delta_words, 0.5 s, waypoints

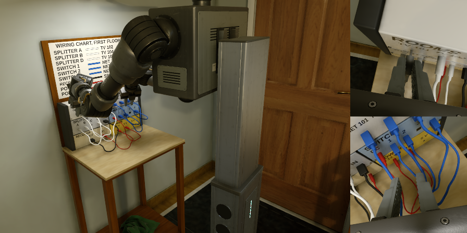R -275 431 1400, -25 82 52, 90 0 43, 24. L -517 446 1290, -36 87 34, 69 0 72, 11. Base. Camera 656, -1 35 94, 100 3 0

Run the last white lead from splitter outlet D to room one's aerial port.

R left 1 down 1 away 1 tipaway 0 L left 11 away 11 tipaway 0 close 11 B500500500
